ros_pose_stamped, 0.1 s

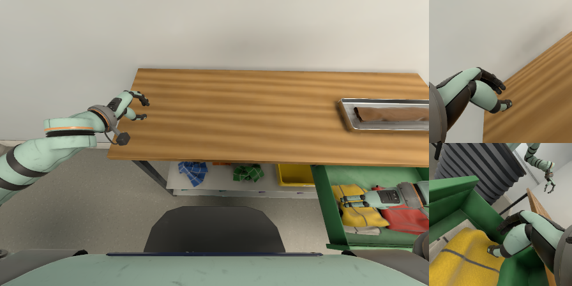R 202 -441 795, 0 11 -99, 7 99 11, 36, tips 12 15 104, 18 64 105, 3 64 105. L 448 209 960, 39 -30 -87, -90 9 -43, 23, tips 13 -21 104, 18 -57 105, 4 -57 105. Base. Head 0 55. Camera 124 -1 1354, 47 0 -88, 0 -100 0
right_pose: {position: {x: 0.2020, y: -0.4405, z: 0.7954}, orientation: {x: 0.034, y: 0.998, z: 0.055, w: 0.000}}
right_gripper: {position: 0.0360}
right_thumb: {thumb_x: 0.0124, thumb_y: 0.0151, thumb_z: 0.1044}
right_index: {index_x: 0.0176, index_y: 0.0637, index_z: 0.1053}
right_middle: {middle_x: 0.0034, middle_y: 0.0638, middle_z: 0.1051}
left_pose: {position: {x: 0.4477, y: 0.2094, z: 0.9604}, orientation: {x: -0.627, y: 0.738, z: -0.246, w: 0.054}}
left_gripper: {position: 0.0234}
left_thumb: {thumb_x: 0.0127, thumb_y: -0.0214, thumb_z: 0.1041}
left_index: {index_x: 0.0177, index_y: -0.0573, index_z: 0.1052}
left_middle: {middle_x: 0.0035, middle_y: -0.0574, middle_z: 0.1053}
base: {forward: 0.0000, left: 0.0000, turn_left: 0.000}
head: {pan: 0.001, tilt: 0.959}

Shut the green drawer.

right_pose: {position: {x: 0.2008, y: -0.4438, z: 0.8149}, orientation: {x: 0.043, y: 0.997, z: 0.064, w: 0.000}}
right_gripper: {position: 0.0371}
right_thumb: {thumb_x: 0.0126, thumb_y: 0.0143, thumb_z: 0.1044}
right_index: {index_x: 0.0176, index_y: 0.0641, index_z: 0.1053}
right_middle: {middle_x: 0.0034, middle_y: 0.0642, middle_z: 0.1050}
left_pose: {position: {x: 0.4476, y: 0.2096, z: 0.9604}, orientation: {x: -0.627, y: 0.738, z: -0.246, w: 0.054}}
left_gripper: {position: 0.0233}
left_thumb: {thumb_x: 0.0127, thumb_y: -0.0212, thumb_z: 0.1041}
left_index: {index_x: 0.0177, index_y: -0.0569, index_z: 0.1052}
left_middle: {middle_x: 0.0036, middle_y: -0.0571, middle_z: 0.1053}
base: {forward: 0.0000, left: -0.0001, turn_left: 0.000}
head: {pan: -0.001, tilt: 0.959}
